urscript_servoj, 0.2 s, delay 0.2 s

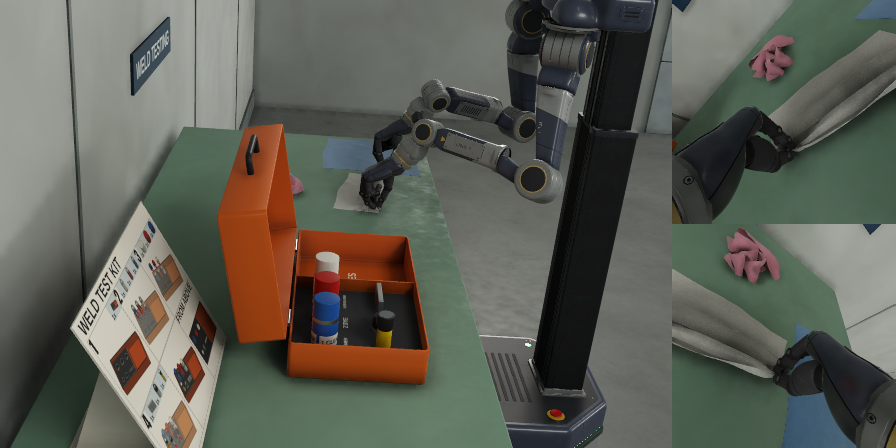R joints -5 -1 -19 105 -23 -75 39, 433 -118 45, 0 0 -100, 97 -26 0, 0, tips 17 38 125, 23 50 125, 8 50 125, -10 43 56, -22 42 51. L joints 60 24 -94 96 5 -61 31, 471 108 16, 1 0 -100, -98 18 -1, 0, tips 15 -38 125, 24 -49 125, 8 -51 125, -10 -40 63, -21 -39 57. Torso joints 636. Base. Camera 636 2134 837, -3 -92 -40, -100 0 7
servoj([-0.0857, -0.0161, -0.3274, 1.8402, -0.4031, -1.3089, 0.6741]) # right
rq_move(255) # right
set_thumb([0.017, 0.038, 0.125]) # right
set_index([0.023, 0.050, 0.125]) # right
set_middle([0.008, 0.050, 0.125]) # right
set_ring([-0.010, 0.043, 0.056]) # right
set_little([-0.022, 0.042, 0.051]) # right
servoj([1.0434, 0.4161, -1.6442, 1.6812, 0.0956, -1.0619, 0.5328]) # left
rq_move(255) # left
set_thumb([0.015, -0.038, 0.125]) # left
set_index([0.024, -0.049, 0.125]) # left
set_middle([0.008, -0.051, 0.125]) # left
set_ring([-0.010, -0.040, 0.063]) # left
set_little([-0.021, -0.039, 0.057]) # left
set_torso([0.636])
set_base([0.000, 0.000, 0.0000])

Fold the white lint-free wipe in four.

servoj([-0.0842, -0.0070, -0.3258, 1.8401, -0.3956, -1.3152, 0.6642]) # right
set_thumb([0.018, 0.067, 0.113]) # right
set_index([0.020, 0.038, 0.120]) # right
set_middle([0.005, 0.039, 0.119]) # right
set_ring([-0.011, 0.042, 0.056]) # right
set_little([-0.021, 0.042, 0.051]) # right
servoj([1.0373, 0.4180, -1.6385, 1.6756, 0.0987, -1.0626, 0.5318]) # left
set_thumb([0.018, -0.067, 0.113]) # left
set_index([0.020, -0.037, 0.120]) # left
set_middle([0.005, -0.040, 0.119]) # left
set_ring([-0.010, -0.041, 0.057]) # left
set_little([-0.021, -0.041, 0.052]) # left
set_base([0.000, 0.000, 0.0001])
